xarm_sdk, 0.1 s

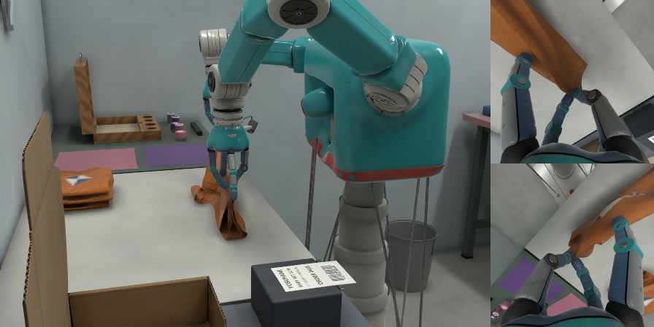R 361 -129 176, -8 -1 -100, 98 17 -8, 0, tips 0 -6 124, 76 0 122, 0 8 123, -83 0 119. L 369 211 124, 1 0 -100, -100 -8 -1, 0, tips 0 7 124, 76 0 122, 0 -6 124, -75 0 122. Base. Camera 443 1283 484, -10 -95 -28, -99 10 0
right.set_servo_cartesian([361.4, -128.8, 175.7, -175.2, -0.2, 99.6])
right.set_gripper_position(0)
right.move_thumb(0.0, -5.6, 123.9)
right.move_index(75.6, 0.0, 121.9)
right.move_middle(0.0, 7.7, 123.1)
right.move_ring(-83.0, 0.0, 118.8)
left.set_servo_cartesian([369.1, 211.0, 123.6, -179.4, -0.2, -85.6])
left.set_gripper_position(0)
left.move_thumb(0.0, 6.5, 124.0)
left.move_index(75.6, 0.0, 121.9)
left.move_middle(0.0, -6.2, 123.9)
left.move_ring(-75.1, 0.0, 122.2)
base.move(0.0, 0.0, 0.0)

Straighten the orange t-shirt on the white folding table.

right.set_servo_cartesian([354.2, -129.8, 181.5, -174.1, 0.0, 97.7])
right.move_thumb(0.0, 23.7, 99.5)
right.move_index(75.8, 0.0, 121.8)
right.move_middle(0.0, -29.4, 87.5)
right.move_ring(-85.4, 0.0, 116.9)
left.set_servo_cartesian([367.3, 211.6, 125.1, -179.5, 0.1, -86.6])
left.move_thumb(0.0, -23.8, 100.1)
left.move_index(75.5, 0.0, 122.0)
left.move_middle(0.0, 32.6, 86.0)
left.move_ring(-75.0, 0.0, 122.2)
